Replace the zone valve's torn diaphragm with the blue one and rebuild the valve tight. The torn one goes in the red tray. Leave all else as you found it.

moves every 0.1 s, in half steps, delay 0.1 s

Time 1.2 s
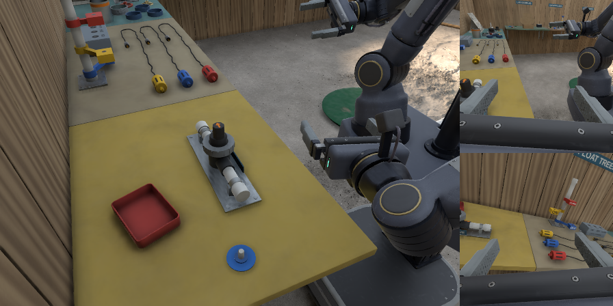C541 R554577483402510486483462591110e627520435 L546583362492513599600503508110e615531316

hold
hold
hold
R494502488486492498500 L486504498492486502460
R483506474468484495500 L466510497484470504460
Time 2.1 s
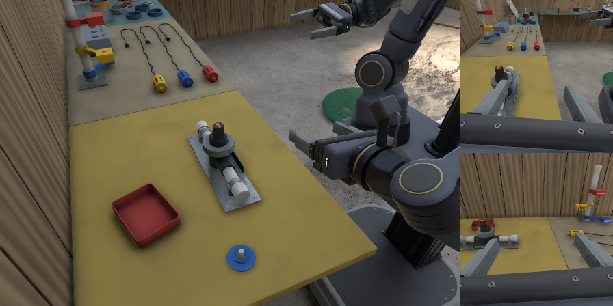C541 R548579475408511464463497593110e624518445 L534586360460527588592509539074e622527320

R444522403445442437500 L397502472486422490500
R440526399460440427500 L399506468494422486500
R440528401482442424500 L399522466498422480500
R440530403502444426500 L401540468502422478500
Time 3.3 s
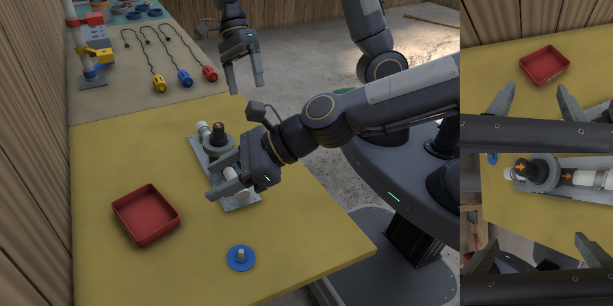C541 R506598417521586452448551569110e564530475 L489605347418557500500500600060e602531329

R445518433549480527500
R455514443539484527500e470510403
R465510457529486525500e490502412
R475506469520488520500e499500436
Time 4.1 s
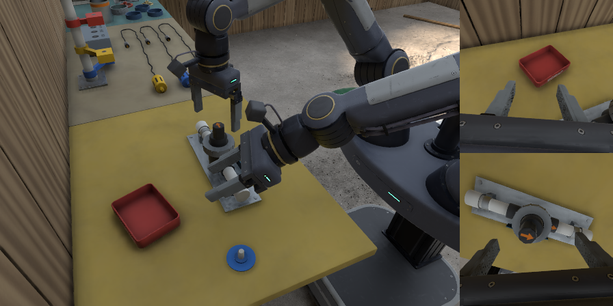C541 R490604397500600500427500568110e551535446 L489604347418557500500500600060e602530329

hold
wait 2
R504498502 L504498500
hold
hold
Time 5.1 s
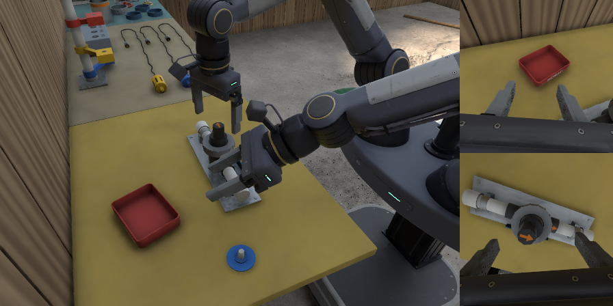C541 R491607397500600500427500569110e551535446 L489604347418557500501500600060e602530329

R504562488e492508478
R504560492e488512482 L502498502
R502548498e490510488
R502526500
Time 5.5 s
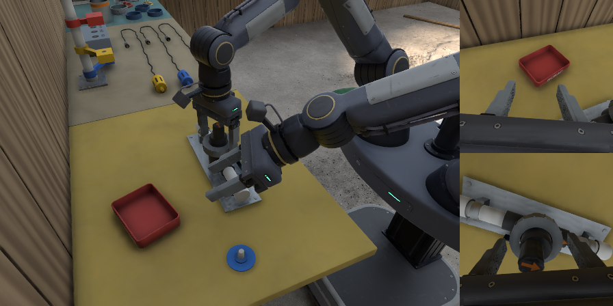C541 R491620394500600500427500568088e549536442 L489604347418557500501500600060e602530329

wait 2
R502498500500500500478
R502498500
hold
L502498500
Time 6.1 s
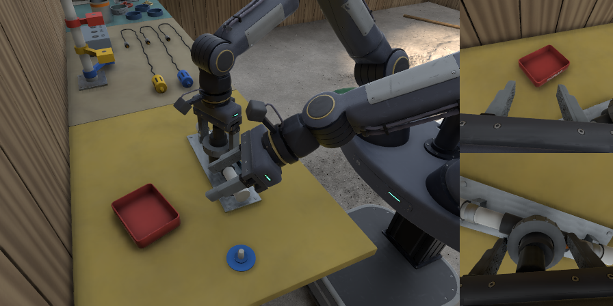C541 R491623394500600500427500568088e548537441 L489604347418557500501500600060e602530329

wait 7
R502496500
hold
hold
R502496500500456500500
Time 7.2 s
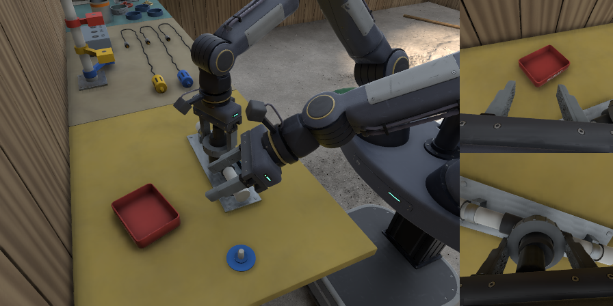C541 R491623394500600500427500568074e548537441 L489604347418557500501500600060e602530329

R502496500498412500500
R502496500498396500500
R502496500498394500500
R502496500498394500500
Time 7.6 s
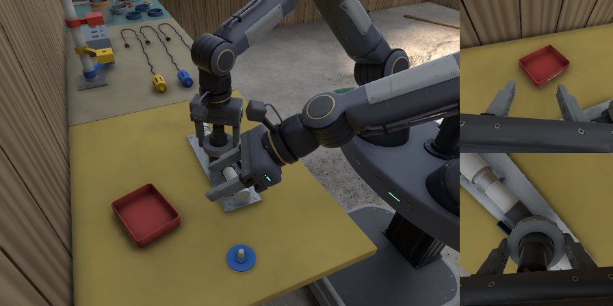C541 R491622394500600501401500513074e547538443 L489604347418557500501500600060e602530329

R502496498498398500500e484516520
R504496498498394500500
R504496498498396498500
R504496500498394498500
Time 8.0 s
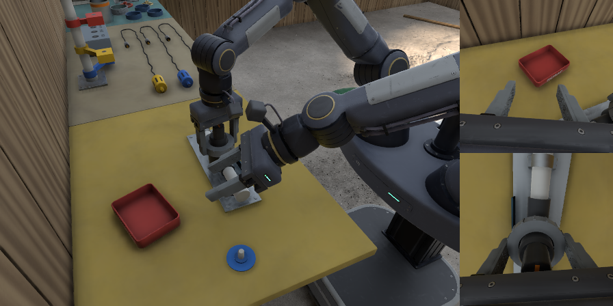C541 R491622394499600501421500438074e544540447 L489604347418557500501500600060e602531329

R504496500498396498500
R504496500500394498500e482518518
R504496500500396498500
R504496500500394498500
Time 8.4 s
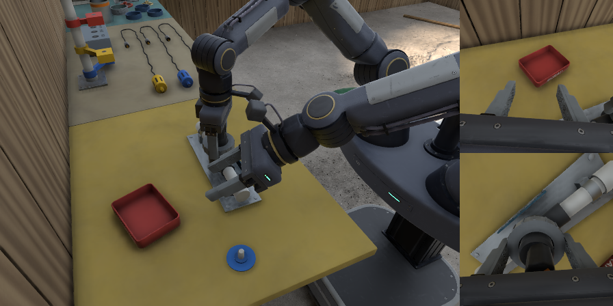C541 R491622394499600500489500401074e542543451 L489604347418557500501500600060e602530329

R504496500500396498500
R504496500500394498500
R504496500500394498500e482522514
R504496500500396498500
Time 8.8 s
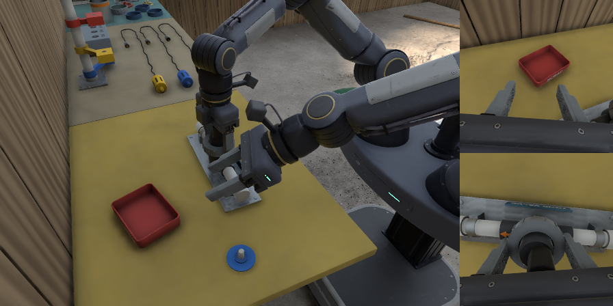C541 R491622394499600500563501422074e539546454 L489604347418557500501500600060e602530329

R504496500500394498500
R504496500500396498500
R504496500500396498500
R504496500500396498500e484524510
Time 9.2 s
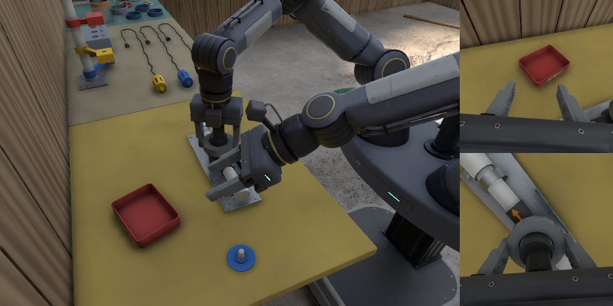C541 R491622394499600500600501490074e537549457 L489604347418557500501500600060e602530329

R504496500500394498500
R502496500500396498500
R502496500500394498500
R502496500502396498500e486524506
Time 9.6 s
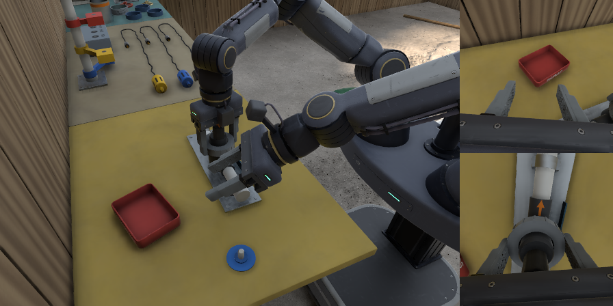C541 R491622394500600500577501564074e534553460 L489604347418557500501500600060e602530329

R502496500500394500500
R502496500500396500500
R502496500502394500500
R502496500500396500500e488524502
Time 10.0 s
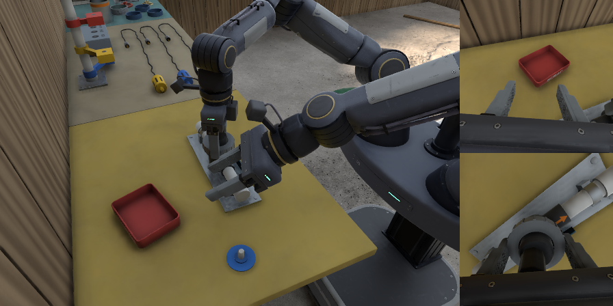C541 R491622394500600500507500600074e532557462 L489604347418557500501500600060e602530329

R502496500500396500500
R502496500500396500500
R502496500500404500500
R502496498500440500500
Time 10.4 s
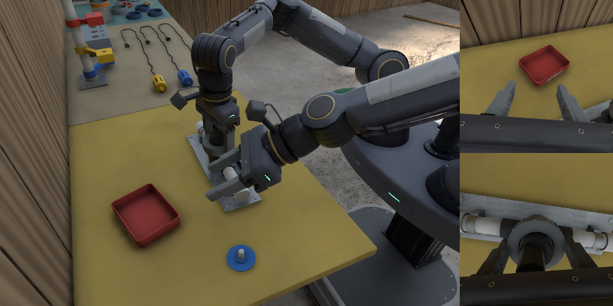C541 R491622394500600500434500575074e530561463 L489604347418557500501500600060e602530329

Re494510498
R502496498500496500500
hold
hold
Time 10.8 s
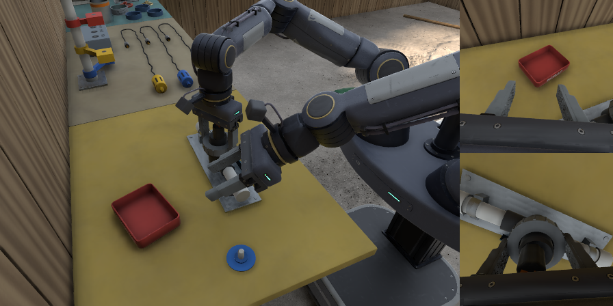C541 R491622394500600500422500562074e529563463 L489604347418557500501500600060e602530329

R502498500500500500500
hold
hold
hold
R502498500500500500511
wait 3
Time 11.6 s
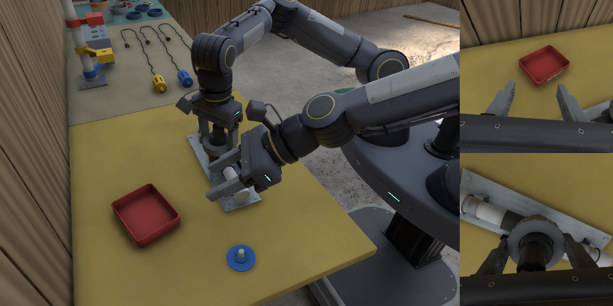C541 R491622394500600500422500562083e529563463 L489604347418557500501500600060e602530329

R502498500500504500500
R502498500500538500500
R502498500500580500500
R502498500502604500500e508484492
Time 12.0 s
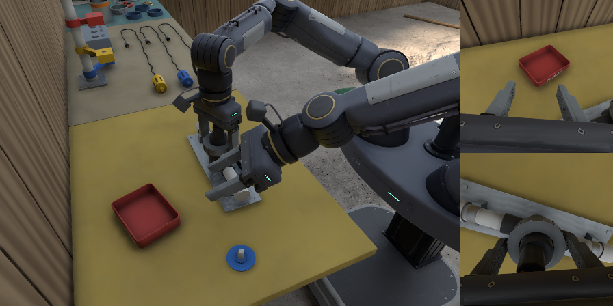C541 R491622394500600500444500583085e530561463 L489604347418557500501500600060e602530329

R502496498502606500500
R502498500500606502500
R504498500500608502500e508484494
R504498500500606500500
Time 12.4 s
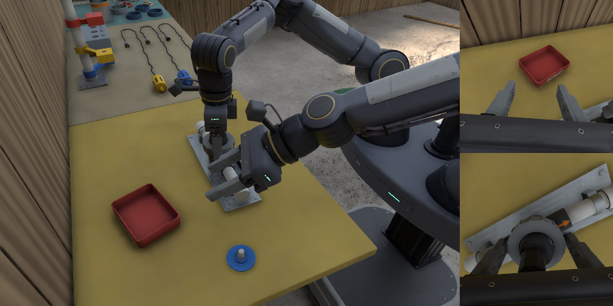C541 R491622394500600500511500599085e532558461 L489604347418557500501500600060e602530329

R502498500500606500500
R500498500500606500500
R502498500500606500500e506488490
R502498500500606500500
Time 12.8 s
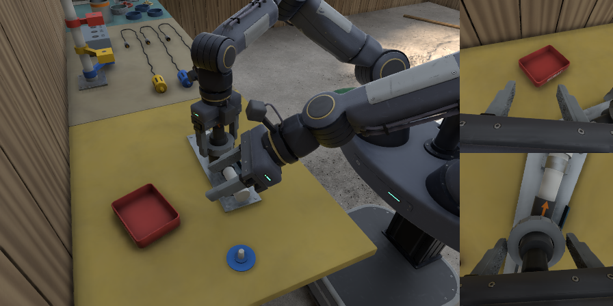C541 R491622394500600500579500561085e534554460 L489604347418557500501500600060e602530329

R502498500500608500500
R502498500502606500500
R502498502502608500500e508488488
R502498502500604500500
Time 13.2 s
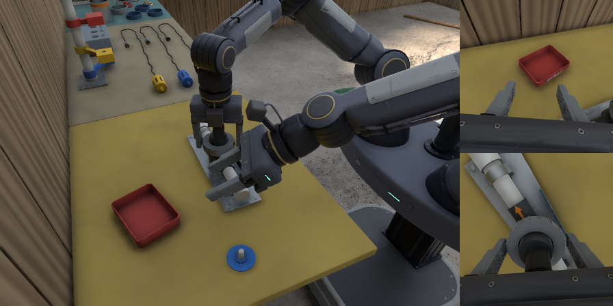C541 R491622394500600500599500484085e536550457 L489604347418557500501500600060e602530329

R502498500500608500500
R502498500500608500500
R502498500500606500500
R502498500500608500500e508490488
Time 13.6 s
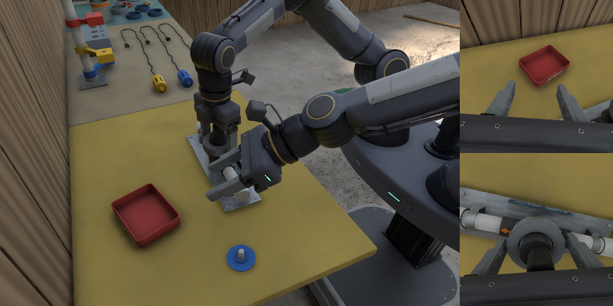C541 R491622394500600500556500417085e539547455 L489604347418557500501500600060e602530329

R502498500502606500500
R502500502502606500500
R502498500500604502500
R502498500500608502500
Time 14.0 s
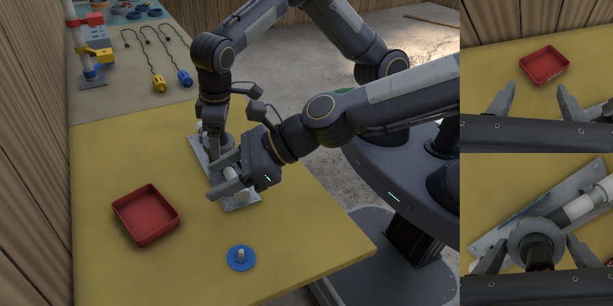C541 R491622394500600500479500402085e541544451 L489604347418557500501500600060e602530329

R502498500500606500500e508492486
R502498500500606500500
R502498500500606500500
R502498500500604500500
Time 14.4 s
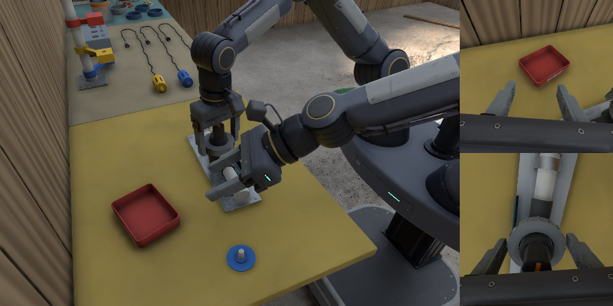C541 R491622394500600500414500448085e544541448 L489604347418557500501500600060e602530329

R502498502500606500500
R502498502502606500500e508494484
R502498500502606500500
R500500500500598500500
